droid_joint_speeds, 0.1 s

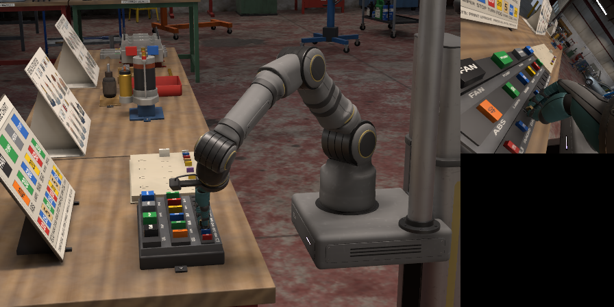R joints -36 35 9 82 -33 94 142, 416 202 46, 0 -7 -100, 1 -100 7, 1, tips 13 32 105, 21 46 105, 5 46 106. Torso joints 444. Base. Camera 534 1672 628, -11 -95 -29, -99 12 -1

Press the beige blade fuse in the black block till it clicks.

[-0.01, 0.02, 0.00, -0.07, 0.00, 0.05, -0.02, 1.00, 0.000, 0.011, -0.010, 0.000, -0.010, -0.009, 0.000, 0.000, 0.000, 0.000, 0.000, 0.000, 0.00]
